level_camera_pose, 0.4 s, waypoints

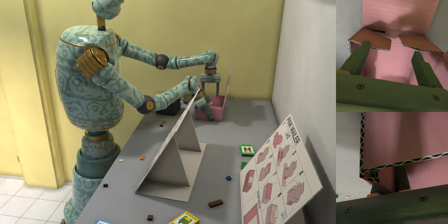R 225 667 1496, 53 84 -11, 20 0 98, 9. L 240 612 1697, 3 100 -2, 96 -3 -27, 70. Base. Camera 1495, 0 39 92, 100 1 0
R556667624553584489520500598009 L560653674503600498596497473070 B500500500

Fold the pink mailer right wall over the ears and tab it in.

R556672624552585489520500598024 L560657675504600498596495474072
